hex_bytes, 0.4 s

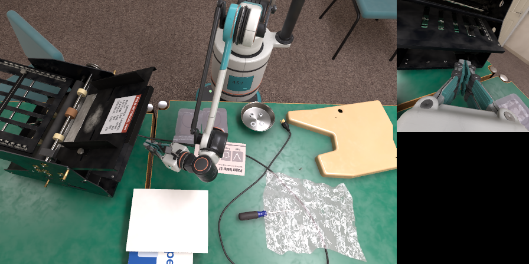R -167 952 428, -80 37 48, 52 0 86, 1. Camera 1078, 1 89 46, 100 -1 0

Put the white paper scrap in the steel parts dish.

758A935AA8BB6ED776F6F
